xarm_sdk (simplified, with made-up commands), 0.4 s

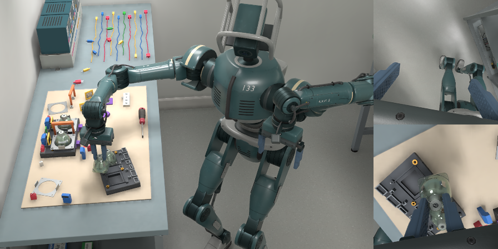R 542 -301 129, 0 -1 -100, 52 -86 1, 23. L 366 316 323, 0 0 -100, 0 -100 0, 110. Base. Camera 1446 779 1339, -63 -47 -61, -60 80 -1
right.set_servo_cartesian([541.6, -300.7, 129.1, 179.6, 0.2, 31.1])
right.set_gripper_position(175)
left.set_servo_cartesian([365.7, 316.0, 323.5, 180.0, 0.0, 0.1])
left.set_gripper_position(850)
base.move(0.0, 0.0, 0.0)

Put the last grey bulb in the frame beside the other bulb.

right.set_servo_cartesian([525.1, -256.0, 101.4, 180.0, 0.0, 55.2])
right.set_gripper_position(113)
left.set_servo_cartesian([365.5, 315.9, 323.6, 180.0, 0.0, 0.1])
base.move(-0.2, -0.2, 0.0)
